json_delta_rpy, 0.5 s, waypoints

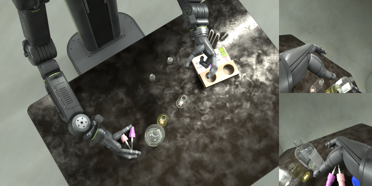R 547 -182 97, 24 87 -42, 96 -27 0, 81, tips 13 -10 103, 18 89 104, 3 90 105, -11 90 102, -24 88 86. L 476 121 224, 49 -85 -20, -87 -50 -3, 68, tips 13 1 104, 20 -80 105, 5 -80 105, -9 -33 55, -18 -33 50. Base. Camera 662 -230 1287, -20 13 -97, 54 84 0

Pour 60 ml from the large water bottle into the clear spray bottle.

{"right": {"position": {"x": 0.2, "y": -0.3, "z": 0.2}, "thumb": {"thumb_x": 0.0, "thumb_y": 0.1, "thumb_z": 0.0}, "index": {"index_x": 0.0, "index_y": -0.1, "index_z": 0.0}, "middle": {"middle_x": 0.0, "middle_y": -0.1, "middle_z": 0.0}, "ring": {"ring_x": 0.0, "ring_y": -0.1, "ring_z": 0.0}, "little": {"little_x": 0.0, "little_y": -0.1, "little_z": 0.0}}, "left": {"position": {"x": 1.1, "y": -10.9, "z": -122.0}, "rotation": {"roll": 9.8, "pitch": 7.1, "yaw": 5.3}, "index": {"index_x": 0.0, "index_y": -0.4, "index_z": 0.0}, "middle": {"middle_x": 0.1, "middle_y": -0.5, "middle_z": 0.0}, "ring": {"ring_x": 0.0, "ring_y": -0.1, "ring_z": 0.7}, "little": {"little_x": 0.3, "little_y": 0.0, "little_z": -0.1}}, "base": {"forward": -0.1, "left": -0.2, "turn_left": 0.0}}
